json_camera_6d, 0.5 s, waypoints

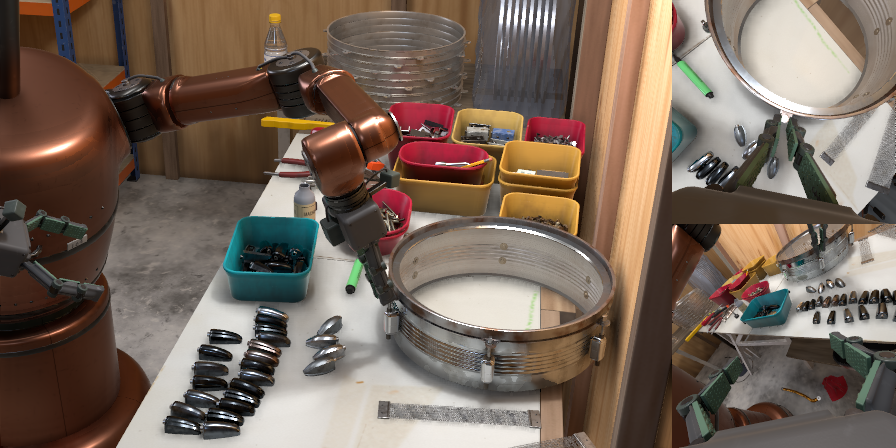R -394 62 1563, 77 23 60, 35 63 -69, 138. L 74 104 1546, 30 77 56, 39 44 -81, 12. Camera 941, 0 -88 -47
{"right": {"position": [-0.394, 0.062, 1.563], "rotation": [0.538, -0.740, -0.404, 0.353, 0.633, -0.689], "gripper": 0.138}, "left": {"position": [0.074, 0.104, 1.546], "rotation": [0.869, -0.466, 0.164, 0.389, 0.441, -0.809], "gripper": 0.012}}

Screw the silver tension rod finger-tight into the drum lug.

{"right": {"position": [-0.394, 0.062, 1.563], "rotation": [0.537, -0.740, -0.404, 0.353, 0.633, -0.689], "gripper": 0.138}, "left": {"position": [0.078, 0.108, 1.540], "rotation": [0.439, -0.693, 0.573, 0.885, 0.221, -0.411], "gripper": 0.012}}
